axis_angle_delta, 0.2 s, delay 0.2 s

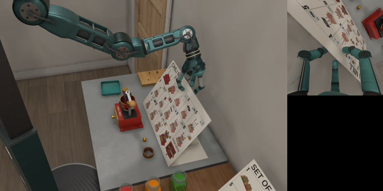R 541 -359 257, 0 0 -100, 12 99 0, 44, tips 0 -31 153, 27 16 153, -25 14 153. Base. Camera -244 -868 1025, 52 53 -67, 73 -68 3

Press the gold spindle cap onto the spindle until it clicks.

position: 0.3 -0.1 1.0; gripper: 5.0; thumb: 0.0 -0.3 -0.1; index: 0.2 0.1 0.0; middle: -0.4 0.2 0.0
base: 0.0 0.0 0.0
